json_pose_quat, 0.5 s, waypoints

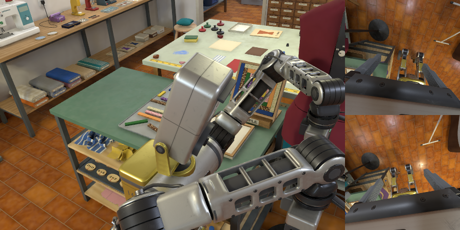R 395 -86 369, 0 0 -100, 0 -100 0, 110. L 349 204 329, 0 0 -100, 0 -100 0, 110. Base. Camera 433 -503 927, -51 65 -56, 82 57 -8
{"right": {"position": [0.395, -0.086, 0.369], "rotation": [0.000, 1.000, 0.000, 0.000], "gripper": 0.110}, "left": {"position": [0.349, 0.204, 0.329], "rotation": [0.000, 1.000, 0.001, 0.000], "gripper": 0.110}, "base": [0.000, 0.000, 0.000]}

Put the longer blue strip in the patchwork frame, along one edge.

{"right": {"position": [0.394, -0.086, 0.369]}, "base": [-0.042, 0.000, 0.002]}
